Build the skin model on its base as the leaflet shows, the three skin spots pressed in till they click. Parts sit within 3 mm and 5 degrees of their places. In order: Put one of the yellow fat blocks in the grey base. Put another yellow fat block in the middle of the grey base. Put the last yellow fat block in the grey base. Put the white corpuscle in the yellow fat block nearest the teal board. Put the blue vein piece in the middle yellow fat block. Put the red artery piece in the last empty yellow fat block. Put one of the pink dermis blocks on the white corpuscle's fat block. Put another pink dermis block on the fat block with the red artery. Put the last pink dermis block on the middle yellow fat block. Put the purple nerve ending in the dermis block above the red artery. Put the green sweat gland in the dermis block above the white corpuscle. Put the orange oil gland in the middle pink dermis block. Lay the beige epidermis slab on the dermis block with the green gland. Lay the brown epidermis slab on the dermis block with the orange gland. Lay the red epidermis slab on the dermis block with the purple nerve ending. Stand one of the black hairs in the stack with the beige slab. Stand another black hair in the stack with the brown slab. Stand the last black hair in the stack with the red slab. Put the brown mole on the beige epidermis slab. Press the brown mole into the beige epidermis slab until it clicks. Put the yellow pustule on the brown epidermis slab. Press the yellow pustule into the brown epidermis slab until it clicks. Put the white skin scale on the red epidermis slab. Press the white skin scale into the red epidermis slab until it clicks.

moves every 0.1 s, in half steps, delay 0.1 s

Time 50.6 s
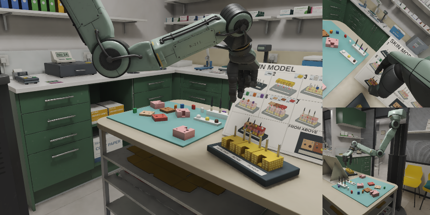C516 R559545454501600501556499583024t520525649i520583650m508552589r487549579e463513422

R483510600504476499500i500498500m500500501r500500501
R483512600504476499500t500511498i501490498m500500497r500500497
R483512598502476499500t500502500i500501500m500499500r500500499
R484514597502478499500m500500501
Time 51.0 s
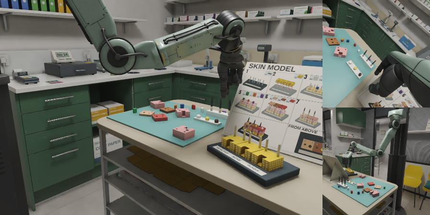C516 R555548474501600502542498591018t520529648i521580650m508552589r487549579e465512427

R484518597502478499500r500500502
R484520597504478499500
R484524597504478499500
R484528597502478499500
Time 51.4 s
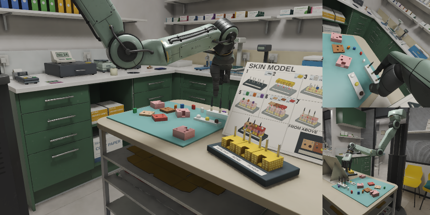C516 R552552496500600503525497597019t520529649i520583650m508552590r487549580e469509435

R484532595502478499500
R485538591504478499500
R486544587504480499500
R488548573502484499500
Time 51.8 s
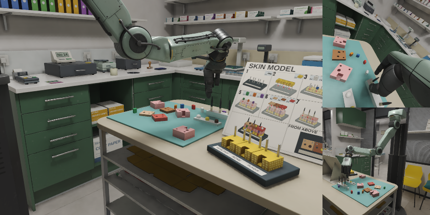C516 R548560520499600504506496600019t520529649i520583650m508552590r487549580e476501449

R492550554501486498500
R495548536501490498500
R498542517
R499530504
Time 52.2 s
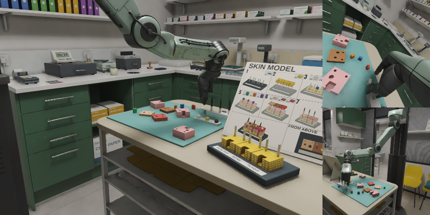C516 R546571531499600504497496600019t520529649i520583650m508552590r487549580e481493456

R500514500
hold
hold
hold
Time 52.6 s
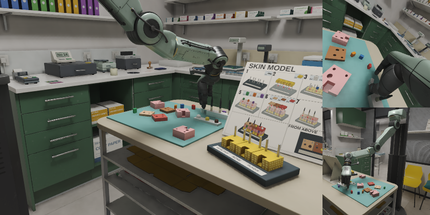C516 R546574531500600504497496600019t520529649i520583650m508552590r487549580e482493456

R502512499502500499500t500503500i500497500
R502522499t500506500i500495500
R502522499i500495500
R502514499t500505500i500494500
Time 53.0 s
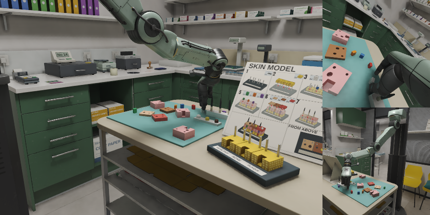C516 R546577531500600505497495600014t520533649i521580650m508552590r487549580e484491457

R500508500t500504500i501494500
Rt500504500i501494500
Rt500504500i501494500
Rt499504500i500494500
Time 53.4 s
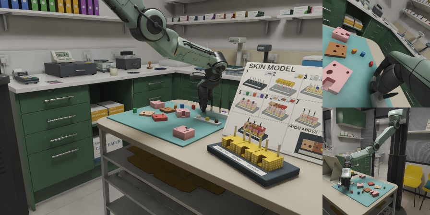C516 R546579531500600505497495600007t520537649i521574650m508552590r487549580e484490457

Rt500502499i500497499
Rt501507498i501493498m500500498r500500498
R499500498t501512496i502489496m500499496r500500496
R499496498t501513496i502488496
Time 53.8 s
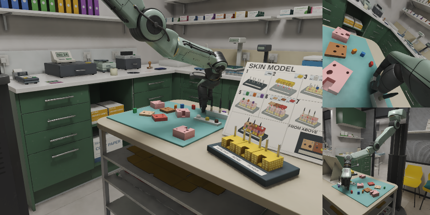C516 R546579531500600505497495600004t520539649i521572650m508552589r487549579e484490457

R499478498t501514496i502487496m500500496r500500496
R500460494m500500496r500500497
R501450479500498500500m500500496r500500497
R500448463499496498500m500500496r500500497
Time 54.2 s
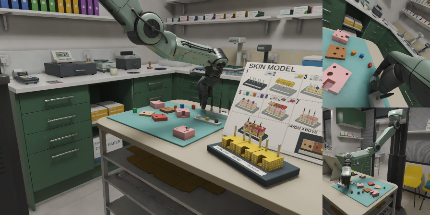C516 R546574530500600505497495600003t519539648i521571650m508552585r487549575e481494455

R501448450498494499500
R500450432498492499500m500500496r500501497
R502450413497492497500
R500458401497492495500m500500496r500501497
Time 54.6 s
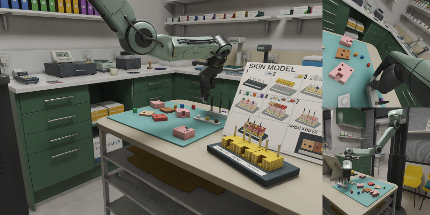C516 R546561517503600504492496600003t519540648i522571650m508552580r487549571e475503445

R501464396495490495500
R501472394495490497500m500501498r500501498
R503476394495490497500
R503482394495488495500
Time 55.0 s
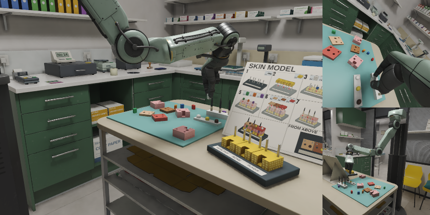C516 R547554497507600503486498599003t519540648i522571650m508552577r487550569e472507437

R502484392497488495500t502513497m500501499r500501499
R502488390497490495500
R502494390495490495500
R502498392495488495500
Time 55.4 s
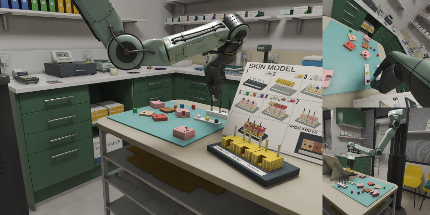C516 R547550470512599501477502597004t520540649i521571650m508554575r487551567e469510426

R504502389497490495500
R504508389497490495500
R502514392497490495500
R500524392497490495500
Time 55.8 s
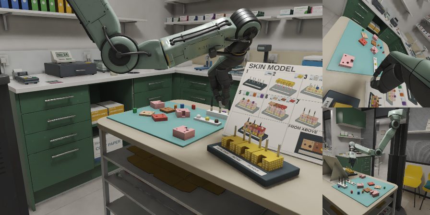C516 R548551446517598501470505595004t520540649i521571650m508554575r487552567e468511417

R501534396497490495500
R502548415497492495500
R502556437497494497500
R501552465498496499500
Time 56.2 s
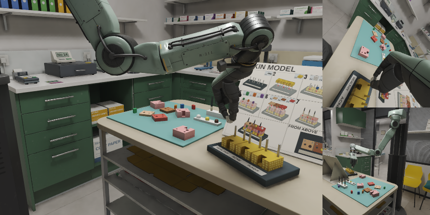C516 R548560425521598501464507593004t520540649i521571650m508554575r487552567e468511411

R500540485
R499522496
hold
hold
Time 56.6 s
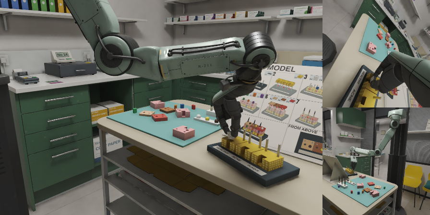C516 R548567422521598501463508592004t520540649i521571650m508554575r487552567e468511410

hold
hold
R502502499504500501500
R501506498509502502500
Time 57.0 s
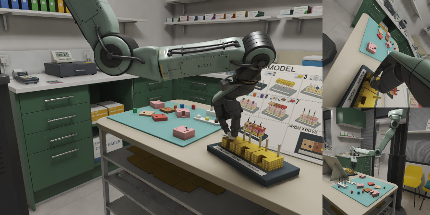C516 R548567422522598501463507592004t520540649i521571650m508554575r487552567e468511410

R501508498507502502500
R500508500
R499504502502500501500
R497502503507500502500
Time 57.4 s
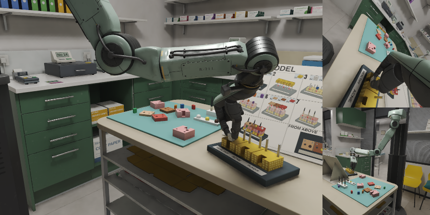C516 R548568422520598505463503593004t520540649i521571650m508554575r487552567e469510409

R498502499512498507500
R502502493517498510500
R502502493513498509500
R499502496502500508500
